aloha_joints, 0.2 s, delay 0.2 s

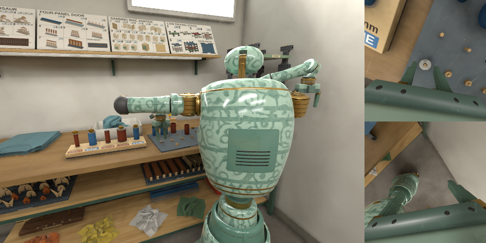R joints 111 -20 63 124 10 140 15, 319 -419 267, 0 0 -100, 0 -100 0, 110. L joints 97 97 -97 129 -126 97 46, 336 428 45, 0 0 -100, 68 -74 0, 43. Torso joints 248. Base. Camera -737 209 445, 96 7 -26, 7 -100 -1
[1.686, 1.701, -1.686, 2.256, -2.206, 1.689, 0.795, 0.39, 1.940, -0.351, 1.097, 2.169, 0.178, 2.449, 0.264, 1.00, 0.248, 0.000, 0.000, 0.000]

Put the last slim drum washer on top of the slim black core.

[1.658, 1.689, -1.718, 2.241, -2.212, 1.619, 0.829, 0.16, 1.939, -0.352, 1.096, 2.169, 0.178, 2.449, 0.264, 1.00, 0.248, 0.000, 0.000, 0.000]
